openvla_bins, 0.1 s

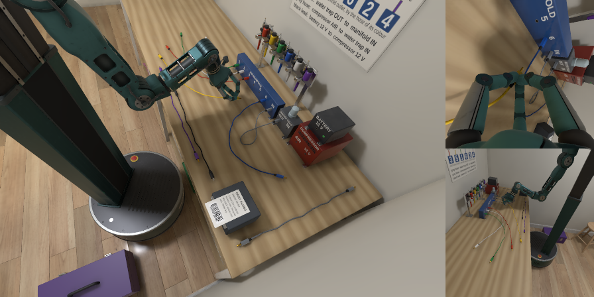R 54 -230 876, 61 53 59, 45 39 -80, 0, tips 0 -10 149, 1 0 145, -10 6 150. Base. Camera 1432, 9 -54 -84

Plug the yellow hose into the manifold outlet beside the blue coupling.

136 125 133 134 125 116 39 128 130 127 126 127 126 129 127 126 128 128 128
